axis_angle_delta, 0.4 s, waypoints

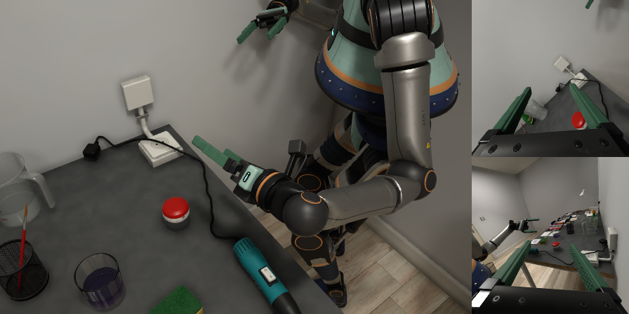R 337 -9 283, 29 96 -7, 89 -29 -34, 80. L 355 410 249, 76 -64 -9, -50 -50 -70, 80. Camera 220 931 721, 13 -72 -68, -98 -18 0

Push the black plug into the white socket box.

right position: 0.0 0.0 0.0
left position: 6.2 -4.1 -3.5; rotation: 0.80 -0.55 -0.26 28.2
